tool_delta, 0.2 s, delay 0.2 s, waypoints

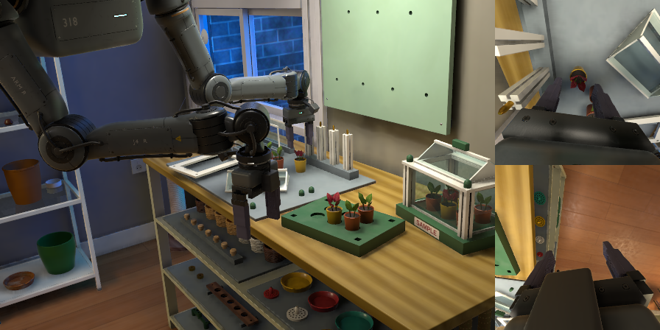R -12 467 1008, 0 100 0, -59 0 -81, 94. L 137 530 1756, 1 100 0, -94 1 -34, 58. Base. Camera 643, -2 32 95, 100 7 0

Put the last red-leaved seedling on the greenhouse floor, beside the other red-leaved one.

R500500499 L500500530 B500500500
